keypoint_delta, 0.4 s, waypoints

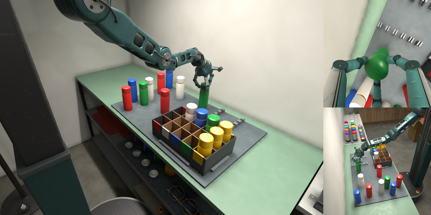R 259 459 996, 21 97 14, -80 26 -54, 49, tips 0 -32 152, 29 17 152, -28 16 152. Base. Camera 632, 0 52 85, 100 0 0

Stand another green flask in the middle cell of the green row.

R494397473489504492511497507t500513496i481489492m519489492 B500500500
